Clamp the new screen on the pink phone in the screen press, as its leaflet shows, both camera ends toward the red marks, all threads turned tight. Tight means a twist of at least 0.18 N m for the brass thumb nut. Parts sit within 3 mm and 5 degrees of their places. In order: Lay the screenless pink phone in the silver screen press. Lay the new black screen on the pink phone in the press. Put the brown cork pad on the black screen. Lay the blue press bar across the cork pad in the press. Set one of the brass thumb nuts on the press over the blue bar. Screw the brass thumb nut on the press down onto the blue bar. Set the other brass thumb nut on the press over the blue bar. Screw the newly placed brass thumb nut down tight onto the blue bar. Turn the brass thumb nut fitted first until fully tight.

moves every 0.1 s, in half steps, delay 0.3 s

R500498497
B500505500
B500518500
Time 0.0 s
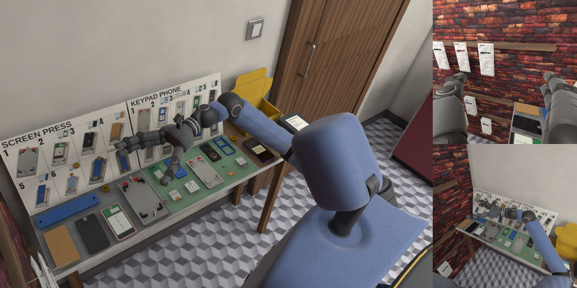C543 R463674416437506423423503564152t500408677i515590678m485590678e600736505

B500534500
B500545500
B500548500
B500543500
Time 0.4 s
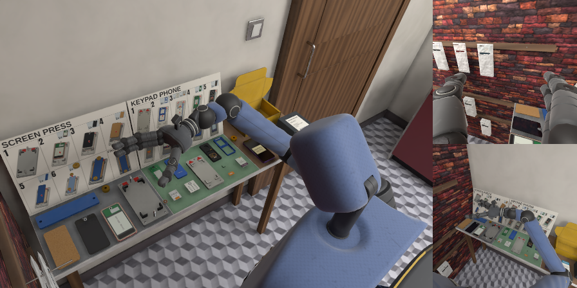C543 R458674412437506423423503564152t500408677i515590678m485590678e594736501

B500530501
hold
hold
hold
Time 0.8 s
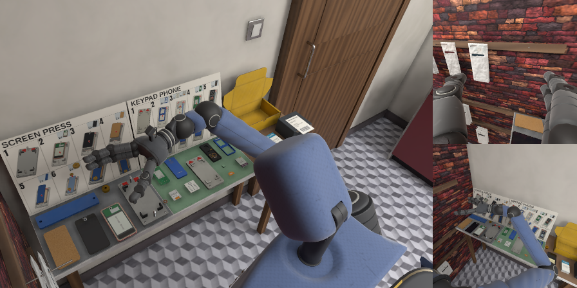C543 R444674400437507423423503564152t500408677i515590678m485590678e582736490

hold
hold
hold
hold
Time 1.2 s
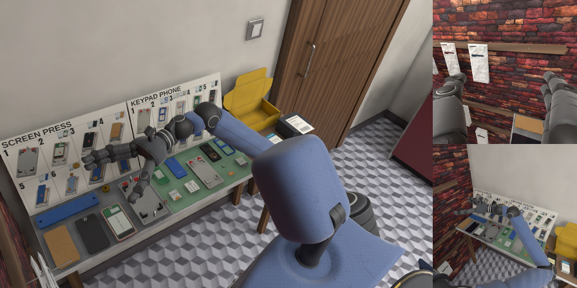C543 R444674401437506423423503563152t500408677i515590678m485590678e581736489

hold
hold
hold
hold
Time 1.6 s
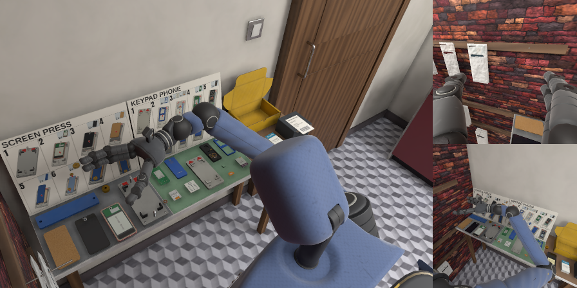C543 R444674400437506423423503563152t500408677i515590678m485590678e581736489

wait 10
R498498496502500501500
R498500493503500503500
R497500492505500504500
R498500490509498505500
R496500489510498506500
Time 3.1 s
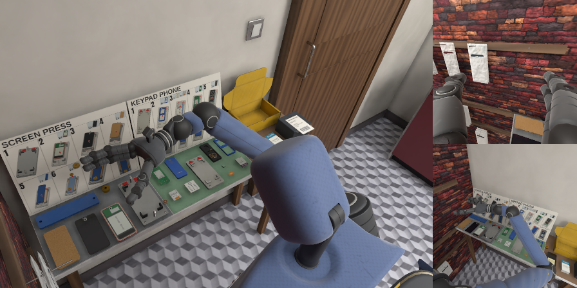C543 R444674400437506423423502563152t500408677i515590678m485590678e581736489

R493502486512498508500
R493504483515498510500
R493504483516498512500
R493504481518496513500e496482510
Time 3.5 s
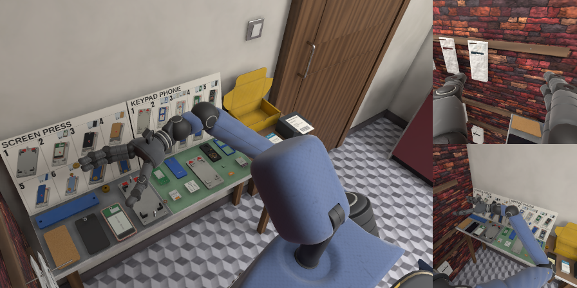C543 R443675398437508423422495563152t500408677i515590678m485590678e579735490

R492506479519496514500
R492506479524496515500
R492508479525494517500
R491508476527494518500e488474511
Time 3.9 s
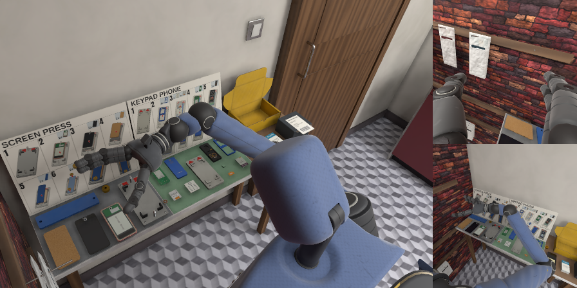C543 R441676395438512422422480559152t500408677i515590678m485590678e576731491

R490512475528494519500e489474512
R491512474531492522500e487472512
R490514475533492523500e485472511
R488514474533490523500e484468512
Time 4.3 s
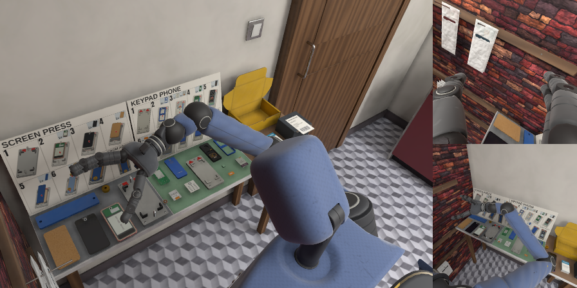C543 R440678391439518423424460551152t500408677i515590678m485590678e572726493

R490514472534490525500e482466511
R491516474536488526500e482464511
R493518475539486526500e484464512
R491520476540486527500e479460511
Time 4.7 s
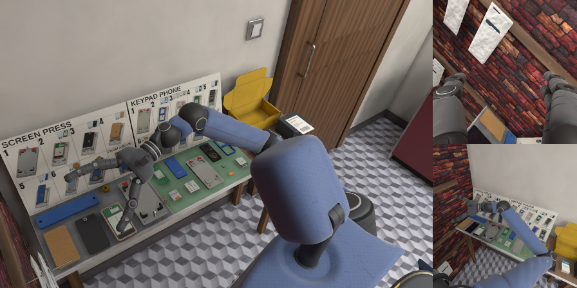C543 R437682386440525424430437534152t500408677i515590678m485590678e568719496

R491520476540486527500e478456510
R490524478543484527500e479456511
R492524479544482528500e478454510
R493526481544480528500e481454510
